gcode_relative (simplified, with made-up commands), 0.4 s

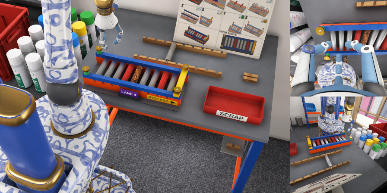R 441 34 170, -1 0 -100, -47 -88 1, 39, tips 0 -28 147, 24 14 146, -24 14 147. Base. Camera -529 -518 1077, 61 25 -75, 36 -93 -1

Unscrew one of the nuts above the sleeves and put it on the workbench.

G91 G1 X9.3 Y22.6 Z-9.0 A-0.1 B0.0 C-29.5 S40.0
